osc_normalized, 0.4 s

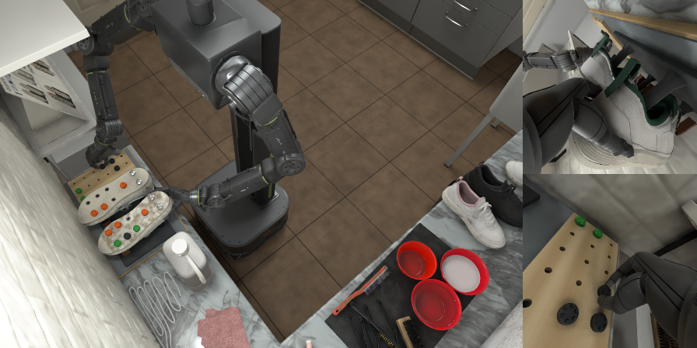R 457 -247 34, 0 0 -100, 96 -29 0, 7, tips 13 25 104, 13 54 105, 5 36 60, -8 34 53, -17 33 48. L 394 96 126, 100 0 7, 0 100 1, 68, tips 13 7 104, 18 -70 106, 4 -75 106, -11 -77 103, -22 -75 91. Base. Camera 463 710 1271, -32 -37 -87, -76 65 0

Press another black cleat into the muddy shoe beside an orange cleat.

[0.004, 0.039, 0.322, 0.000, 0.000, 0.014, 1.00, 0.000, 0.000, 0.000, 0.000, 0.000, 0.000, 0.001, 0.001, -0.019, 0.000, 0.000, -0.014, -0.002, -0.001, -0.010, 0.000, 0.000, 0.000, 0.000, 0.000, 0.000, -0.31, 0.000, 0.000, 0.000, 0.000, 0.000, 0.000, 0.000, 0.000, 0.000, 0.000, 0.000, 0.000, 0.000, 0.000, 0.000, 0.000, 0.000, 0.000]
